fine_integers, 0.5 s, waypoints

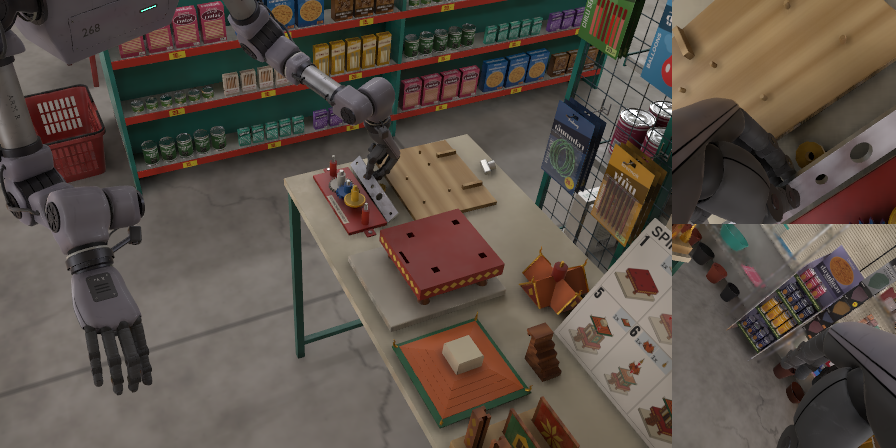R 516 -363 267, 18 -28 -94, 96 -16 23, 96, tips 15 -12 123, 26 105 124, 5 106 125, -16 106 122, -40 102 103. L 322 455 33, -22 -45 -87, -37 -78 50, 0, tips 14 -42 123, 21 -55 125, 5 -55 125, -11 -40 59, -27 -38 54. Base. Camera 1129 -597 1065, -49 56 -67, 75 67 1
51630,-36253,26739,21626,17876,-548,9600,1503,-1206,12306,2592,10543,12444,500,10634,12532,-1610,10619,12174,-3972,10202,10318,32218,45547,3251,25614,-5791,-1603,0,1440,-4163,12330,2116,-5541,12527,500,-5486,12532,-1147,-4033,5928,-2715,-3761,5420,0,0,0

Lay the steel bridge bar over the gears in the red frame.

51645,-36254,26718,21624,17874,-547,9600,1499,-1201,12307,2592,10539,12445,500,10631,12533,-1610,10615,12175,-3972,10200,10320,32691,46514,6748,25604,-5796,-1604,0,2033,-7597,10297,1916,-3344,11428,500,-3554,11447,-1155,-4193,5618,-2728,-3919,5143,6,-5,0
